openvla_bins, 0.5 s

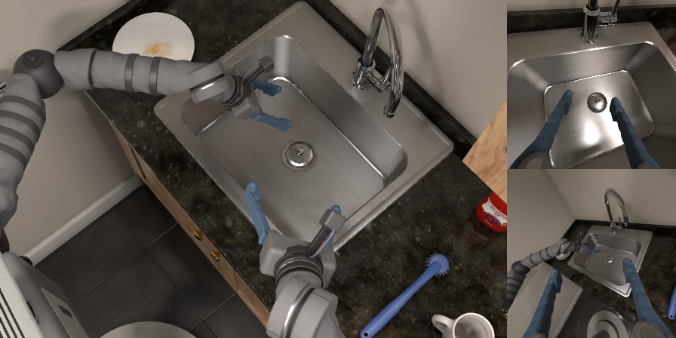R 61 56 1057, 0 -52 86, 95 27 16, 124. L 58 -140 1529, 61 13 78, 28 89 -37, 77. Camera 2320, -2 -37 -93

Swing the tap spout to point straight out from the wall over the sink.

189 101 195 109 146 115 171 66 67 95 125 108 105 240
